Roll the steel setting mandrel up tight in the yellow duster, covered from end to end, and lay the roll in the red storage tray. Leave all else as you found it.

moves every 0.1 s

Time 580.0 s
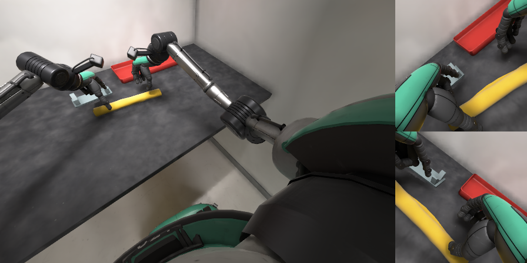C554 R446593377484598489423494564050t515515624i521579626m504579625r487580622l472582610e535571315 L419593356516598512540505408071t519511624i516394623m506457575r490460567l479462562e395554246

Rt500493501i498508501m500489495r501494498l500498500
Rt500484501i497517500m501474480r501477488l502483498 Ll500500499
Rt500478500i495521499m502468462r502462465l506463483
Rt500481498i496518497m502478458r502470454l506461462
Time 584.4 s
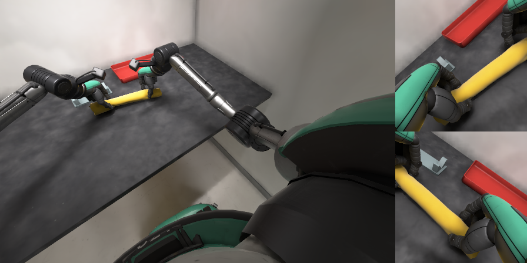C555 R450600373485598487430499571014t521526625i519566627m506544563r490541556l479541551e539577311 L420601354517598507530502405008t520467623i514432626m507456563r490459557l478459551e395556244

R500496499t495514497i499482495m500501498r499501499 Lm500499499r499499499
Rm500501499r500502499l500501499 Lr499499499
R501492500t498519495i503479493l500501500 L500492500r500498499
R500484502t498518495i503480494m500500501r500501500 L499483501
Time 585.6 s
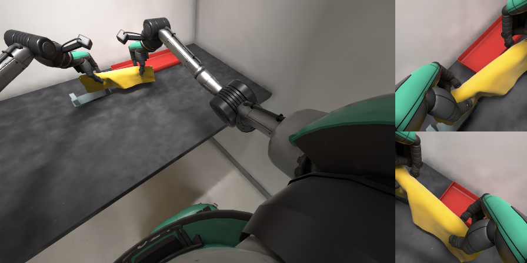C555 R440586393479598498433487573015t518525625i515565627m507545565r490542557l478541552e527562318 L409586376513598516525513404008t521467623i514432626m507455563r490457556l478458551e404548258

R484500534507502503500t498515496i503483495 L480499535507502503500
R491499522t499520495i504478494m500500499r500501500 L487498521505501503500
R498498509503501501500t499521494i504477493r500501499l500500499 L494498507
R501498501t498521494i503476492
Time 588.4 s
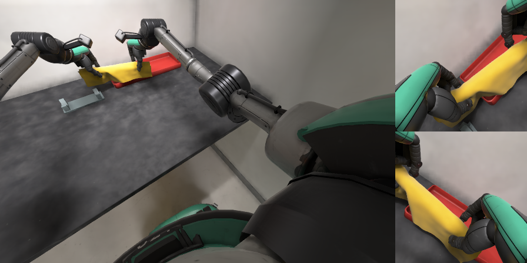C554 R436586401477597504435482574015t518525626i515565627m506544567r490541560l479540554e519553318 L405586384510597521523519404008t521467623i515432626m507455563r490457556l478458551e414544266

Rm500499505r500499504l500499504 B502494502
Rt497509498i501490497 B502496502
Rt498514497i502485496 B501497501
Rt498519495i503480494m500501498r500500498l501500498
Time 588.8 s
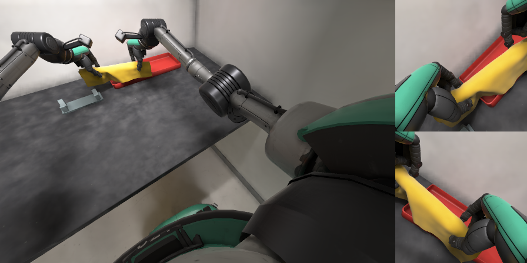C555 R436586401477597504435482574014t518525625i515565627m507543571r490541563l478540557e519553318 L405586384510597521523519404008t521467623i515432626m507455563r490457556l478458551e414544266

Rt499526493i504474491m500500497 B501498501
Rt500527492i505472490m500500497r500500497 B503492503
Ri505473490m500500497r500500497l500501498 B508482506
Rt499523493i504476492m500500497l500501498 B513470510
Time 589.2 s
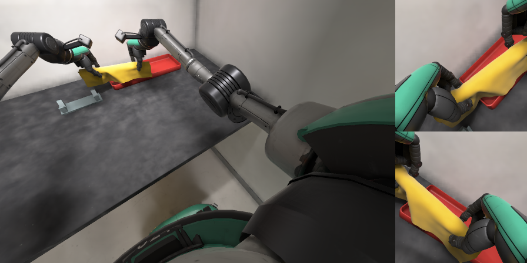C554 R436585401477597504435481574014t519526626i517565627m507544567r490541559l479540554e519553318 L405586385510597522523519405008t521467623i515432626m507455563r490457556l478458551e414544267

Rt498520494i503479493m500500497r500501497l500501498 B519459514
Rt497517495i501481494m500500497l500501498 B523449517
Rt497516496i502483495m500501498r500501498l500501498 B526443519
Rt498515496m500501498r500501498 B527439520
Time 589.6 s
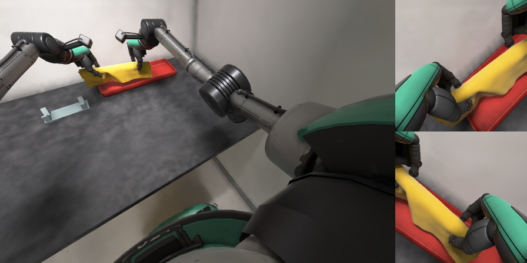C555 R436586401477597504435482574014t518525625i515565627m507544564r490542557l478542552e517553316 L405586384510597521523519404008t521467623i515432626m507455563r490457556l478458551e412544264

R502498499t498516496 B527439520
Rr499501499 B527441520
Rt498517496i503482495 B525446519
B521453516
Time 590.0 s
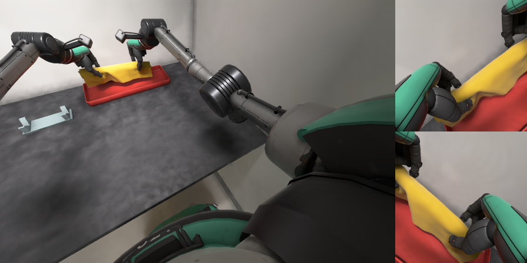C555 R436586401476597504435482574014t518525625i515565627m507545563r490543556l478542551e517553316 L405586384510597521523519404008t521467623i515432626m507455563r490457556l478458551e412544264

B516463512
Rt498516496 B511475508
Rt498515497i503484496 B506487504
Rt498514497i502485496
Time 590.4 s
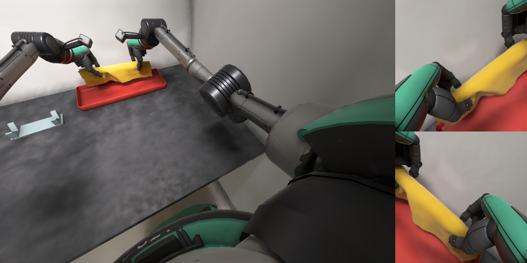C555 R436586401476597504435482574015t518525626i515565627m507545563r490543556l478542551e518553318 L405586384510597521523518404008t521467623i515432626m507455563r490457556l478458551e414544266

Rt498513497m500500501r500500501
Rt497511498i501487497m500500502l501499501
Rt498510498i502488497m500500503r500499502l501499502
Rt497508499i501491498m499500503r500499503l501499503
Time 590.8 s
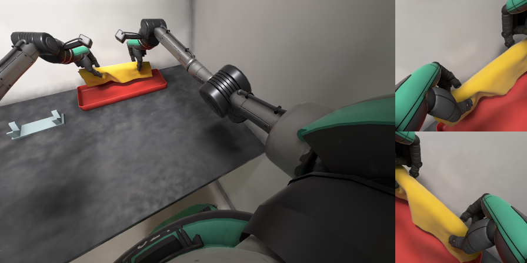C555 R436586401477597504435481574015t518525626i515565627m507544565r490542558l479541552e519553318 L405586384510597521523519404008t521467623i515432626m507455563r490457556l478458551e414544266

Rt497507498m499499505r500499504l500499504
Rm500499505r500499505l500499504
Rm500500505
Rt498509499m500500503r500500503l501500502
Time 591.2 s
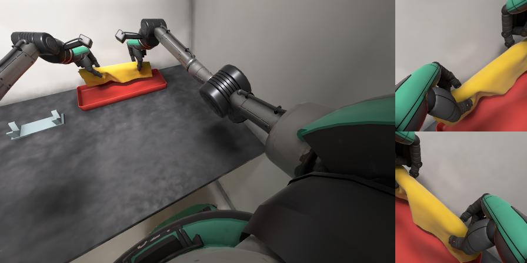C554 R436586401477597504435481574015t518524625i515565627m506544571r490541563l478540557e519553319 L405586384510597521523519404008t521467623i515432626m507455563r490457556l478458551e415544266

Rt498512498i502487497m500500501r500500501
R501500499t498516496i503484495m500500497r500500498l500500498 L500499499
R499508498500498500500t498513497i502485496 L499506496500498500500
R497516495500497500500t498512498i502487497m500500497r500500497 L497514492500497500500
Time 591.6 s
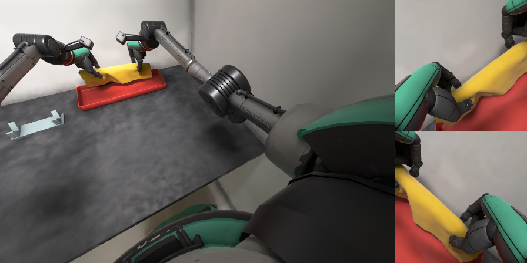C555 R435588400477597503434482573014t518525626i515565627m506544569r490541561l478540555e519553318 L404588384509597521524518405008t521467623i515432626m507455563r490457556l478458551e414545266

R499519492500497500500t497508498i501491498 L498519488
R503517489m500500501r500500501l501500501 L502517487
R508516487m500500502r500500502 L506516485500499500500
R510515485m500500503l501500502 L508514484
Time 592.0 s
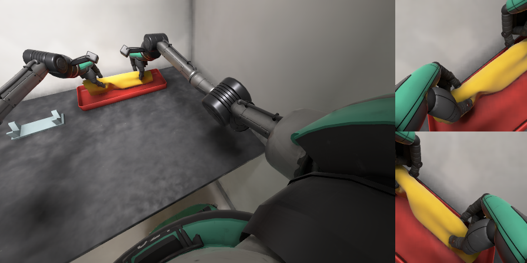C555 R436596396476597503433482572015t518524626i515565627m507544570r490541562l479540556e521560317 L406596379509597521526518405008t521467623i515432626m507455563r490457556l478458551e409551261

R510515485t498509498i502490497r500500502 L507513485
R508513487t498512498i502487497r500500501 L506513486
R506512490t498514497i502485496m500500498r500500498l500500498 L504512489
R505509493t499518496i503481495m500500497 L503509492
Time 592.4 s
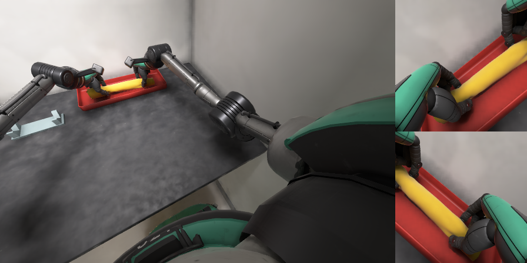C554 R438601392476597503433481572014t517525626i515565627m507544570r490541562l479540556e526568314 L408602374509597521526519405008t521467623i515432626m507455563r490457556l478458551e406556256

R504506496m500500497r500500497 L502504496
Rt498509498i502489497m500500497r500500497l501501498 L501500498
Rt497507498r500501498l500501499
Ri501489498m500500501r500501501l500500501
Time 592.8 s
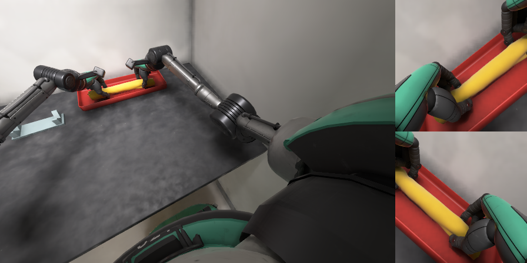C554 R439602391476597503433481572014t518526625i515566627m507544567r490541559l479540554e527569314 L408603374509597521526519405008t521467623i515432626m507455563r490457556l478458551e405557255

Rt497509498i501487497m500500503r500500503
Rt497508499i501489498m500500502r500500502 L500499499t500465482i509544478m500500501r500501501
Rt498504499i501495498m500500502r500500502l500500502 Lt497481493i505528490m500502503r500500503l500501501
Rt498499499i501501498m500499503r500499503 Lt495501500i502506498m500500506r500503506l500501504
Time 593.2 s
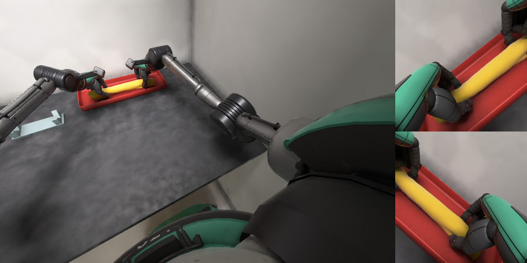C554 R439602391476597503433481572014t518526625i515567627m507544570r490541562l478540556e527569314 L408603374509597522526519405009t521468624i515432626m507457565r490457558l478459552e405557255

Rt498497499i501503498m499500505l500500502 Lt494509501i500498500m500501507r500502505l501502505
Rt497497499i500503498m499500502r500499503l500500502 Lt493509500i500498499r500501503
Rt497496500m500501502r500500502 Lt494508500m500500502r500500502
Rt496496500m500500501 Lt496506500m500500502r500500502l500500502
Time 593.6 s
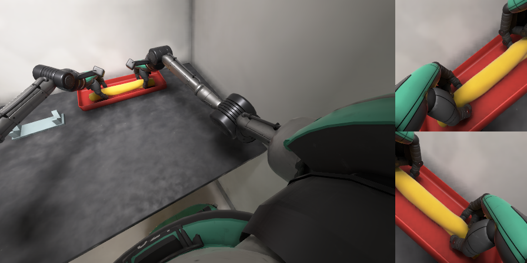C554 R439602391476597503433481572016t516526624i515570625m506544574r490540566l478540559e527569314 L408603374509597522526519405018t515476624i515430625m507457571r490459563l479460556e405557255

Lm500500502r500500502
Rt499504500i501496500l501499500 Lt499501501m500500503r500501503l500500503
Rt501513497i502487497m500500497r500500497l501500498 Lt501491499i501509498m500500501r500500501l501500501
Rt502522494i503479494 Lt502482496i502518496m500500498r500500498l501500498
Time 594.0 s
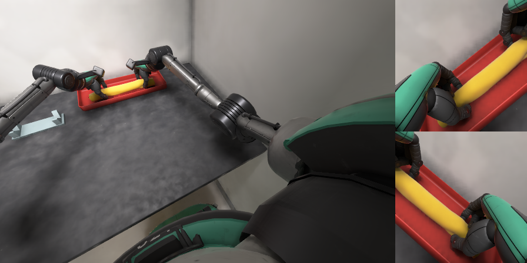C554 R439602391476597503433482572013t516527624i516568625m506543573r490540564l479540558e527569314 L408603374509597521526518405015t514474624i515432625m507457573r490460565l479460559e405557255

Rm500500497r500500497l501500497 Lt503476493i503523493m500500497
Rt500514497i501487497m500500497r500500497l501501498 Lt502481495i502518495m500500497r500500497
Rt499507499i500494499l500500498 L500501501t501486497i502513497m500500498l500500498
R500500500t499505499i500496499l500500499 L500500501t501489498i502510498l500500499
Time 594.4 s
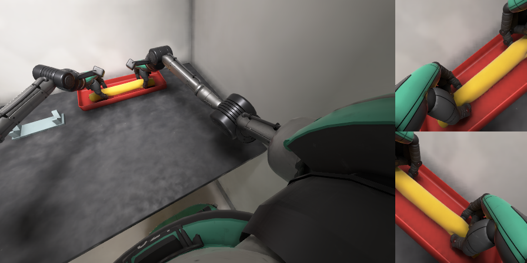C554 R439602391476597503433481572013t516528624i515568625m506543569r490540561l479540555e527569314 L408603374509597521526518405014t515473624i515432625m507457569r490460562l479460555e405557255

R500498500t499498500i500501500m500500502r500500502l500500502 L500498501t501498499i501502499m499500502r500500502l500500501
R500490500t499492500i500506500m500499504l500500503 L500490501t500506500i500495500m499501503l501501503
R500480500t499491501i499507501 L500480501t500508500i500493500m500501503
R501473498m500500502r500500502l500500502 L502472497t500508501i500493501m500500502r500500502l500500502
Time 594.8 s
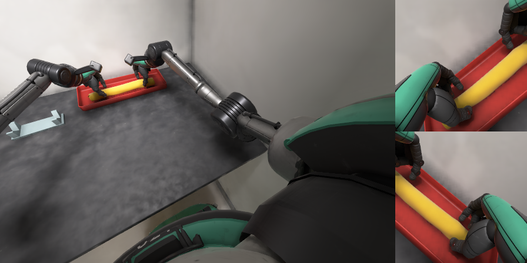C555 R439597391476597503433481572023t515520625i515574625m506543573r490540563l479540558e528568314 L408598374509597521526518405022t515479624i515426625m506458572r490460564l479461558e404556255

R503472494t500497500i500502500m500501502r500500502e508496505 L504472493t500504500m500499502r500500502
R508474488e516502504 L507475486i500499500l500500501e485493488
R514476481r500500501l500499501e522508501 L510476479l500500501e481494482
R519478473 L514477471
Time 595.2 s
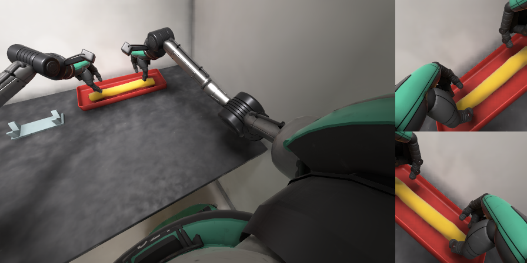C555 R443587385476597503433481572026t515519624i515575625m506544574r490540565l478539559e533569316 L411587367509597522526519405026t515482624i515424625m506457574r490460566l479461559e399553250

R522477468 L516478465
R523478465 L517479461
R523478466 L517478461
R517484475 L513485472
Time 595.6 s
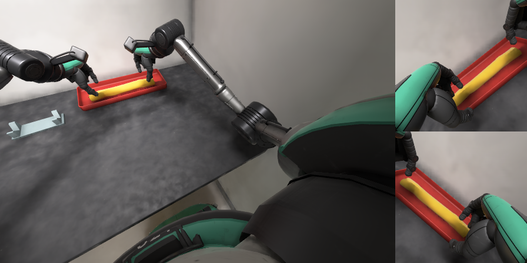C554 R453578372476597504433481572026t515519624i515575625m506544574r490540566l478539559e544575314 L417579352509597522526520405026t515482624i515424625m506457574r490460566l479461559e391553240

R508493488 L507493487
hold
R500501501
hold
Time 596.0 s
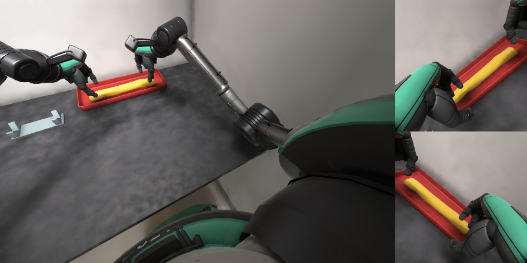C555 R454577370476597503433481572026t515519624i515575625m506544574r490540566l478539559e546576313 L418578350509597522526519405026t515482624i515424625m506457574r490460566l479461559e390553238

hold
hold
hold
hold
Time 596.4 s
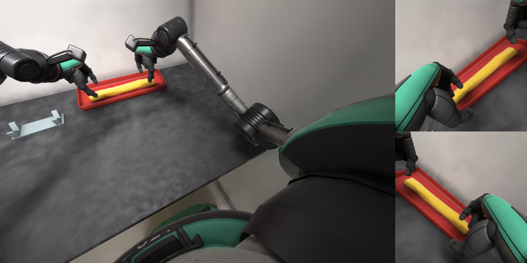C554 R454577371476597503433482572026t515519624i515575625m506544574r490540566l478539559e546576313 L418578351509597522526519405026t515482624i515424625m506457574r490460566l479461559e390553238

hold
hold
hold
hold
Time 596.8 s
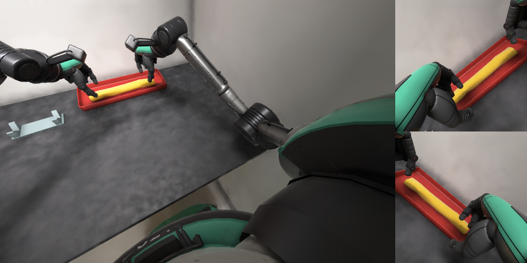C554 R454577371476597503433482572026t515519624i515575625m506544574r490540566l478539559e546576313 L418578351509597522526519405026t515482624i515424625m506457574r490460566l479461559e390553238

hold
hold
hold
hold
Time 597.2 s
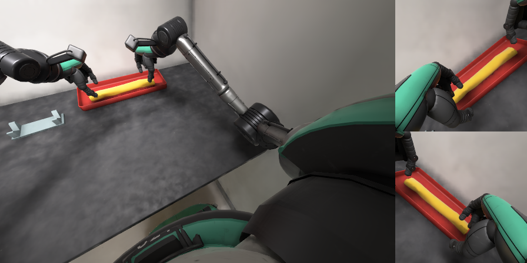C554 R454577371476597503433482572026t515519624i515575625m506544574r490540566l478539559e546576313 L418578351509597522526519405026t515482624i515424625m506457574r490460566l479461559e390553238

done
